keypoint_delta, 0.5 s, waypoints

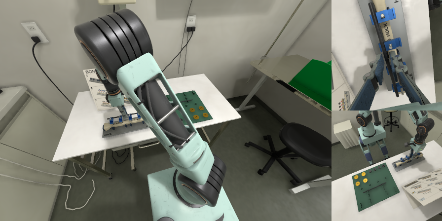R -258 549 432, 1 100 -1, 25 -1 -97, 17. Base. Camera 1421, 0 76 64, 100 0 0

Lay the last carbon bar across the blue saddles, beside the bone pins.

R535440518498500505501500495
